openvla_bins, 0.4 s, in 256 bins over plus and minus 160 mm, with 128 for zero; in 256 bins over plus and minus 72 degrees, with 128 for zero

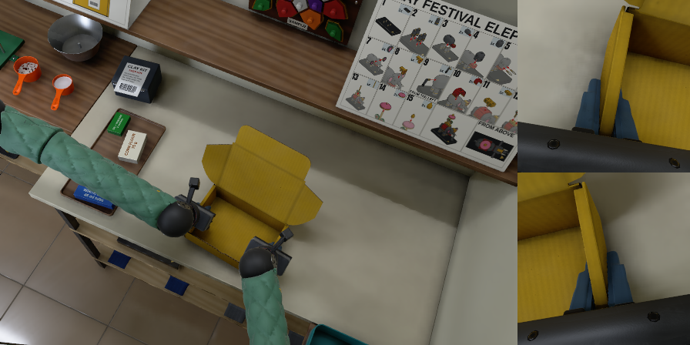R 45 208 1308, 23 -5 97, 86 48 -18, 9. L -154 100 1348, 22 -5 97, 86 48 -17, 9. Camera 1281, 8 -46 -89

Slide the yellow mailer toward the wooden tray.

95 122 129 127 132 137 0 105 108 135 127 132 137 0
